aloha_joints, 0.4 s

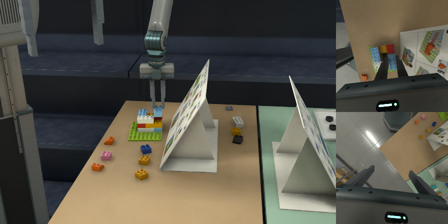R joints 110 5 -97 56 -70 97 -129, 713 -5 1376, 0 0 -100, 0 100 0, 128. L joints 24 99 -91 127 42 -35 18, 182 544 923, 0 0 -100, 59 81 0, 25. Torso joints 924. Base. Camera 1545 -321 1604, -76 51 -40, 56 83 -2
[0.421, 1.732, -1.590, 2.214, 0.727, -0.618, 0.310, 0.19, 1.926, 0.091, -1.697, 0.977, -1.227, 1.692, -2.257, 1.00, 0.924, 0.000, 0.000, 0.000]

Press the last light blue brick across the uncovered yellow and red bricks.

[0.413, 1.684, -1.610, 2.177, 0.678, -0.612, 0.354, 0.00, 1.926, 0.091, -1.697, 0.977, -1.227, 1.692, -2.257, 1.00, 0.924, 0.000, 0.000, 0.000]
